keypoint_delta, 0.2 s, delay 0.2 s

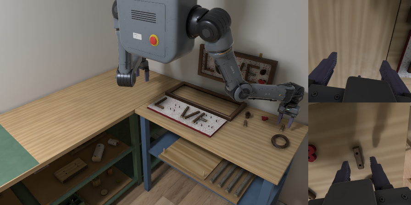R 710 828 1111, 0 100 0, 76 0 -65, 44. L -97 740 1559, 0 100 0, 66 0 -75, 94. Base. Camera 869, -1 52 85, 100 2 0

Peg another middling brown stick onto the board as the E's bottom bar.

R500509501500500498499500497 L499500500501500500501500500 B500500500
